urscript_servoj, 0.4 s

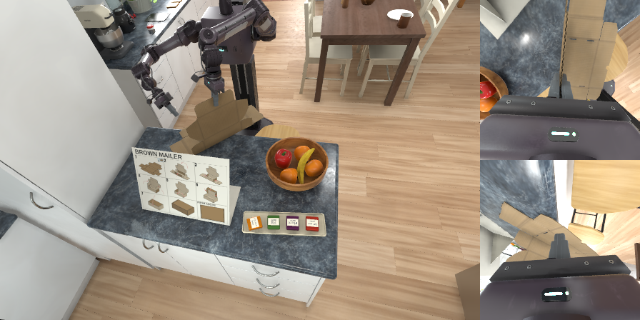R joints 55 63 -45 96 -73 12 20, 545 -232 975, 26 60 -76, -94 -2 -33, 0. L joints 132 2 -134 57 -65 52 -80, 640 69 1152, 17 -10 -98, -72 -69 -6, 2. Torso joints 707. Base. Camera 1482 475 1885, -57 -23 -79, -22 97 -13
servoj([0.9612, 1.0995, -0.7846, 1.6738, -1.2764, 0.2081, 0.3505]) # right
rq_move(255) # right
servoj([2.3005, 0.0393, -2.3313, 0.9970, -1.1415, 0.9074, -1.4019]) # left
rq_move(250) # left
set_torso([0.707])
set_base([0.000, 0.000, 0.0000])

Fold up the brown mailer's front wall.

servoj([1.0634, 0.8336, -0.8957, 1.5206, -1.2548, 0.0422, 0.3733]) # right
servoj([2.3117, -0.0252, -2.3465, 1.0147, -0.9866, 0.9050, -1.6419]) # left
rq_move(254) # left
